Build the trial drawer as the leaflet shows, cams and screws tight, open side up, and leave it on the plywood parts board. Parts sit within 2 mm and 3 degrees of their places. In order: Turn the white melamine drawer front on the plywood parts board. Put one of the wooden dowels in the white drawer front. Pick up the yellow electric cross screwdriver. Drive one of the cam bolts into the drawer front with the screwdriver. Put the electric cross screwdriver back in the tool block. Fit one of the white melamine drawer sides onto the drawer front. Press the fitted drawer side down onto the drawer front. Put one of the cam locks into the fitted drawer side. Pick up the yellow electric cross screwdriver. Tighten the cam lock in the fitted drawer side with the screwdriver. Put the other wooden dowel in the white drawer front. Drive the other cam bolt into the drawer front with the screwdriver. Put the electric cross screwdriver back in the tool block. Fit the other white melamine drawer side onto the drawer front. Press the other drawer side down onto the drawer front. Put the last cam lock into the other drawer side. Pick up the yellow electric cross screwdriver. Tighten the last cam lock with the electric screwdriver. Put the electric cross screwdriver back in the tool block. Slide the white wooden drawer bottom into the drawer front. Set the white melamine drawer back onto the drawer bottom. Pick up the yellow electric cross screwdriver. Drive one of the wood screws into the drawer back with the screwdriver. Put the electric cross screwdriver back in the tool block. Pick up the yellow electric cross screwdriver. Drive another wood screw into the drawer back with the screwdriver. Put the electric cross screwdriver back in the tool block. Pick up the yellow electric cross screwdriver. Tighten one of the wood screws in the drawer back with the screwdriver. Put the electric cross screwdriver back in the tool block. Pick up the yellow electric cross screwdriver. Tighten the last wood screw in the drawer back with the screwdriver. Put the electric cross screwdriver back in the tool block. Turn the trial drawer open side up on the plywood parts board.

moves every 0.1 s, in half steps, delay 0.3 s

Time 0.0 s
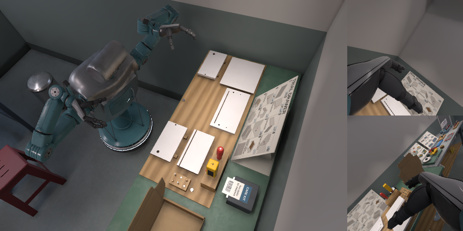C558 R407712388597522512508518402096t515488623i521606624m504606625e327737358 L497693466549522416413510452096t515512623i521394624m504394625e478718553

hold
R500496500 L500496500
R499490502e506494499 L497490500e486484510
R498480503e508486499 L496480502e477470518
R495470504498500499500e506478502 L494468505498500499500e473460520
R496462502e502472504 L497462505e473452517
R499456502e503464507 L499454502e471446516
R499448502e505460506 L499446502e471442513
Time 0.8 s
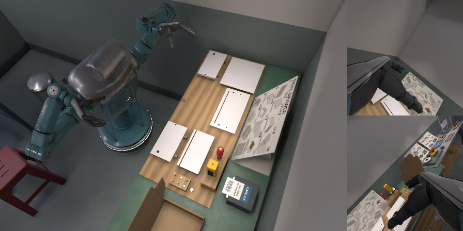C558 R407709389597522512508518402096t515488623i521606624m504606625e328735358 L497689466549521416413510452096t515512623i521394624m504394625e475715554

R499450502e503460507 L499450502e472444512
R500456500e497464508 L499458502e476448513
R500456500e494464508 L497458500e479448509
R500456500e494464508 L500456500e479448509
R500460500e493466507 L500458500e481450509
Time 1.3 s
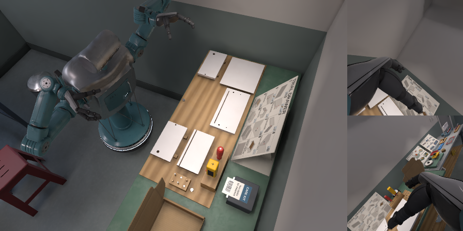C558 R406696389597522512508517402096t515488623i521606624m504606625e329726359 L496677467550521416413510452096t515512623i521394624m504394625e467701558

R500460500e491464509 L500460500e481450509
R500460500e491464509 L500460500e483450507
R500458500e494464508 L500458500e483450507
R500458500e494464508 L500460500e483450507
R500456500e494462508 L500458500e481448506
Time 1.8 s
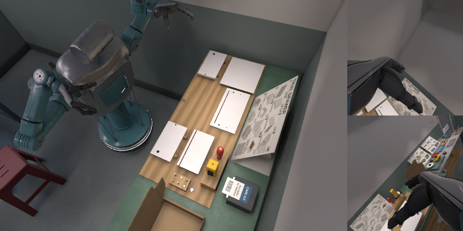C558 R406685389597522512508517402096t515488623i521606624m504606625e327716361 L496665467549521416413510452096t515512623i521394624m504394625e462687561

R500460500e491464509 L500458500e484450506
R500458500e494464508 L500458500e484450506
R500456500e494462508 L501456498e482450504
R500460500e494464508 L503458500e485452504
R501464498e493466507 L501464498e488454503
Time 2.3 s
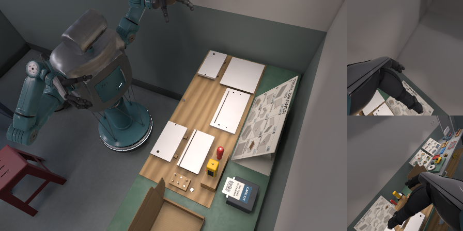C558 R406673389597522512508517402096t515488623i521606624m504606625e326706364 L496654467549521416413510452096t515512623i521394624m504394625e457673562

R501462498e494466508 L500464500e488452503
R501458498e494462508 L500458500e485450504
R500458500e494462508 L501458498e486450502
R501458498e497462508 L503458500e484450501
R501460498e498464506 L501460498e486452502
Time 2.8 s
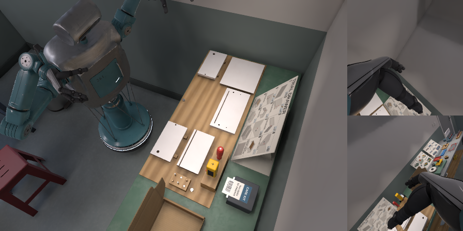C558 R406662389597522512508517402096t515488623i521606624m504606625e324696366 L496643467549521416413510452096t515512623i521394624m504394625e453660563

R503462500e498464506 L501462498e487452501
R503460500e498464506 L503462500e487452501
R501464498e495464507 L501464498e487452501
R501472498e494470505 L501470498e490454500
R501480498502500501500e495478504 L501480498e493464500
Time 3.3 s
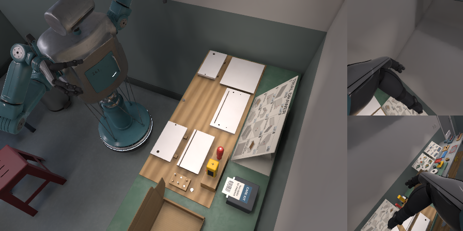C558 R407652389597522512508517402096t515488623i521606624m504606625e323686368 L497632466549521416413510452096t515512623i521394624m504394625e449647563

R501488498 L504492498502500501500e496480499
R502496497 Le497492498
R501500498
hold
hold
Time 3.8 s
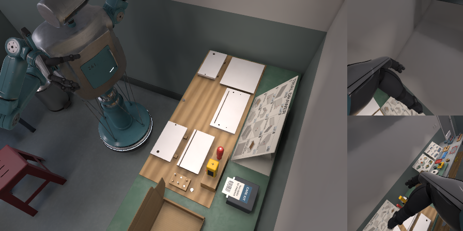C558 R407646389597522512508518402096t515488623i521606624m504606625e322680369 L497627466549522416413510452096t515512623i521394624m504394625e447637564

hold
B502499501
B507493504
B515486508
B523478513
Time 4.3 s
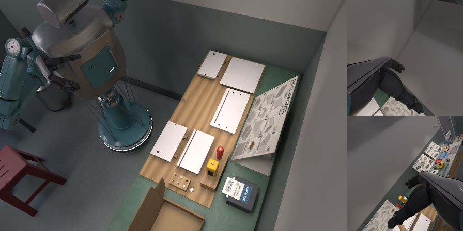C558 R407646388597522512508518402096t515488623i521606624m504606625e322680369 L497627466549522416413510452096t515512623i521394624m504394625e447637564

B531471517
B537465521
B542461523
B545458525
B547457526
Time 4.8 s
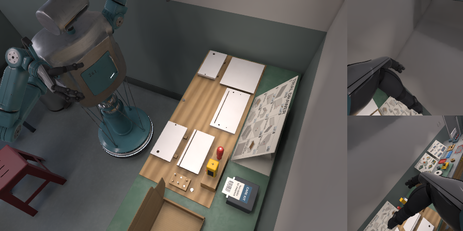C558 R414646375596522516512518402096t515488623i521606624m504606625e329680355 L501627457553522418415510448096t515512623i521394624m504394625e446637554

B547457526
B546458526
B543460524
B539464522
B533469519
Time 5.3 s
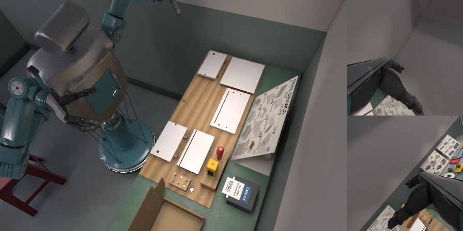C558 R431646347594522526522518404096t515488623i521606624m504606625e348680319 L510627437561522424421510440096t515512623i521394624m504394625e445637529

B526476515
B519483510
B511490506
hold
hold
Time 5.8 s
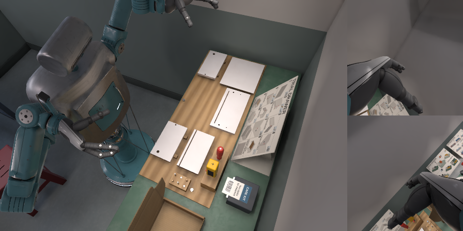C558 R446646328592522532529518406096t515488623i521606624m504606625e366680292 L518627423566522428426510434096t515512623i521394624m504394625e447637509

hold
hold
hold
hold
hold
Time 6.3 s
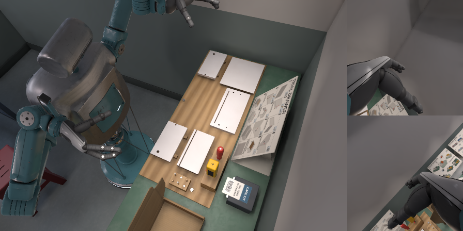C558 R447646327592522533529518406096t515488623i521606624m504606625e369680289 L518627423567522429426510433096t515512623i521394624m504394625e447637506

hold
Lt500502499i500497498m500499499
Lt500509496i500489495m500493497
Lt500517491i500482489m500486492
Lt500519487i500479485m500480486
Lt502517487i500485488m500486488
Lt501510491i500491491m500491492
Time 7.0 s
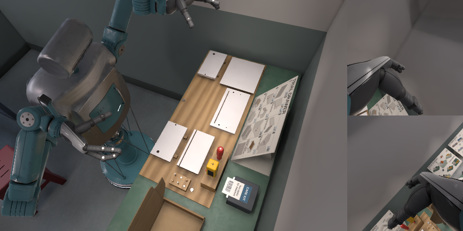C558 R447646327592522533529518406096t515488623i521606624m504606625e369680289 L518627422567522429426510433096t515515622i521393624m504392624e447637506

Lt498504495m500494495
hold
Lt499500499i500499499
R500502500
R500504503502498501500
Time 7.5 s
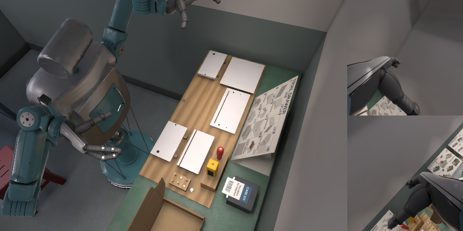C558 R447646327592522533529518406096t515488623i521606624m504606625e369680289 L518627422567522429426510433096t516536607i521371608m504373610e447637506

R501508508505494503500
R502510511507490505500
R501516516508486506500
R499520522511484508500e488506496
R499522526515480510500e485504497
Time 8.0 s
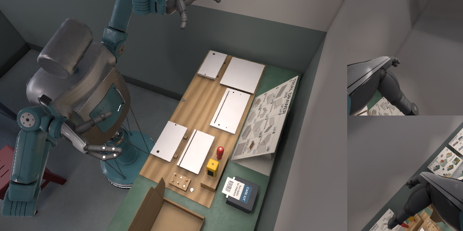C558 R447647328591523535531520407096t515488623i521606624m504606625e369680289 L518627422567522429426510433096t515536606i521371607m504370608e447637506

R497522532519478511500e485504497
R493524537523474512500e487510498
R488522541526472511500e484510498
R484518543531470512500e484512498
R477512545535468513500e482516497
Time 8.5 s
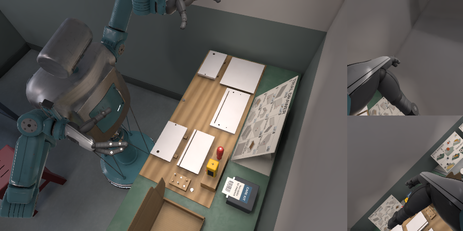C558 R447652334582524552543534416096t515488623i521606624m504606625e366682288 L518627422567522429426510433096t515536606i521371607m504370608e447637506

R472504549540468513500e476514495
R468496548545468513500e472512497
R463486548551468512500e474514499
R460472543555468512500e474514499
R458460534561468511500e473514500
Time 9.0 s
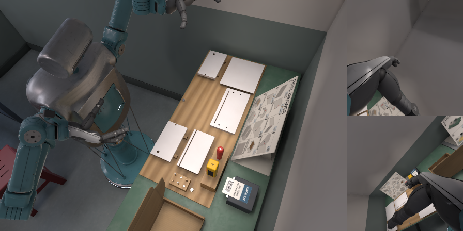C558 R441656348562513578557561445096t515488623i521606624m504606625e361685287 L518627422567522429426510433096t515536606i521371607m504370608e447637506

R458446524565472512500e471516499
R459434510570474513500e468516500
R462424495574478513500e467514501
R469418478578482514500e468508504
R476414461580484515500e470508503
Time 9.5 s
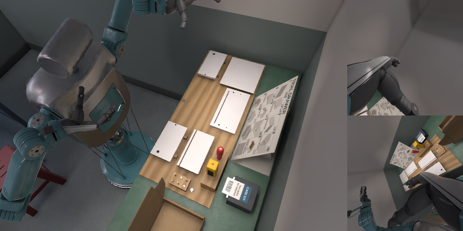C558 R430646358539473588557582500096t515488623i521606624m504606625e354689287 L518627422567522429426510433096t515536606i521371607m504370608e447637506

R483416441583488518500e469508505
R494422422585492519500e464504506
R503430406585496522500
R511444392585500526500
R519464384585502529500e467500508
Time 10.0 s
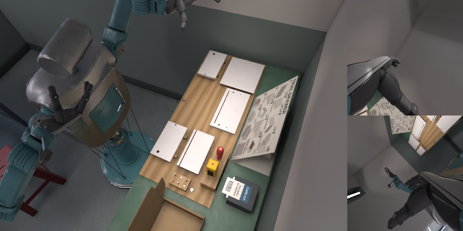C558 R422622349535424555541565564096t515488623i521606624m504606625e346691288 L518627422567522429426510433096t515536606i521371607m504370608e447637506

R524482380584504530500e466496510
R527502379582504534500e467494511
R529522383579504537500e470494511
R529540390575504539500
R527556404574504541500
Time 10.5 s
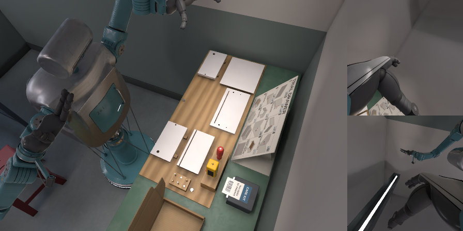C558 R426609318555417488532508594096t515488623i521606624m504606625e336691290 L518627422567522429426510433096t515536606i521371607m504370608e447637506

R522568417571504541500
R518580434567500543500
R513586450563498543500
R507588466560496543500e478486514
R501588481556496542500e479482512
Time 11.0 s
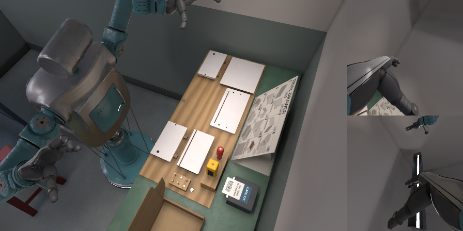C558 R434623288576467443542458580096t515488623i521606624m504606625e329689293 L518627422567522429426510433096t515536606i521371607m504370608e447637506

R498586496554494541500e483486510
R492586504554492541500e486486510
R489592512554492541500
R486590517553492540500
R481584523551492539500
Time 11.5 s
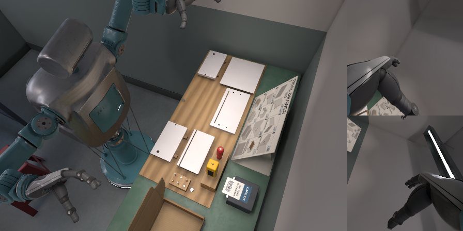C558 R436649281578530445560441554096t515488623i521606624m504606625e323685296 L518627422567522429426510433096t515536606i521371607m504370608e447637506

R479572527549492535500
R477560528544492531500e494488505
R475550529539492528500e497488505
R476538527533492523500e494492505
R480530525528492520500e498494503
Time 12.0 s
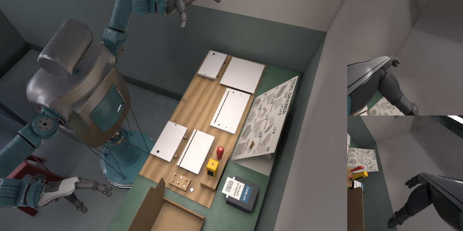C558 R431673287562575476578446532096t515488623i521606624m504606625e320682298 L518627422567522429426510433096t515536606i521371607m504370608e447637506

R482522522522494518500
R486516517518496513500
R489510512511498508500
R494506505507498505500
R498502503
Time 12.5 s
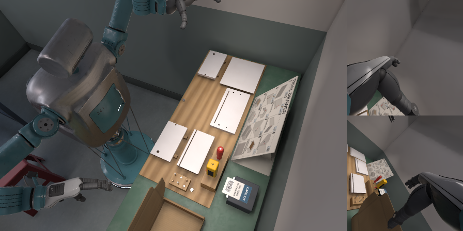C558 R425684295545589504587455523096t515488623i521606624m504606625e319680299 L518627422567522429426510433096t515536606i521371607m504370608e447637506

hold
hold
hold
hold
L502500504502500501500
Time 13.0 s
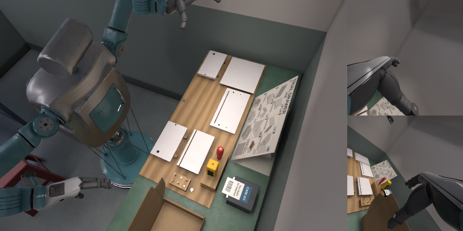C558 R423685297541591510588458522096t515488623i521606624m504606625e319679299 L518627422567522429426510433096t515536606i521371607m504370608e447637506

L503502510504500501500
L506504519506500502500
L509504526509500504500
L510506534512500504500
L511508540515500503500
L512512545518502506500
L513514551520504507500
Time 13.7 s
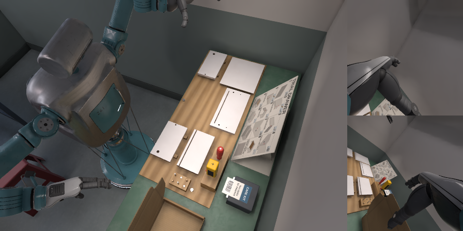C558 R423685297541591510588458522096t515488623i521606624m504606625e319679299 L520628426566526430426512434096t515536606i521371607m504370608e447638509

L514518556521506508500
L513522558523508509500e492530539
L511526560523512509500e490534537
L511530560524516507500e494542540
L513536564524518507500e498550540
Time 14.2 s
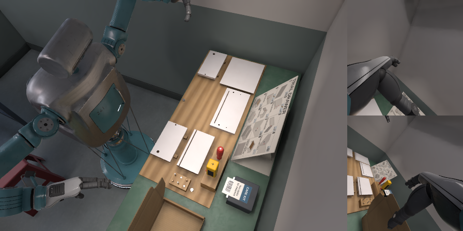C558 R423685297541591510588458522096t515488623i521606624m504606625e319679299 L523631439563541434423519439096t515536606i521370607m504370608e446645517

L514540569525520506500e498556540
L517548576523522506500e499566539
L522556582518522506500e502578538
L530570583515524506500e510590534
L537586573514528505500e517594524
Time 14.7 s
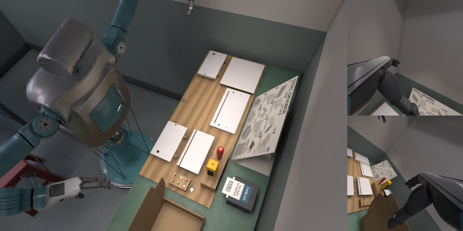C558 R423685297541591510588457522096t515488623i521606624m504606625e319679299 L525641456550559436414525456096t515536606i521370607m504370608e445657528

L543600553511530505500e526598511
L547604531505528506500e538592498
L552606513503522510500e542582486
L553602494502516514500e545566475
L552600476502512518500e549548466
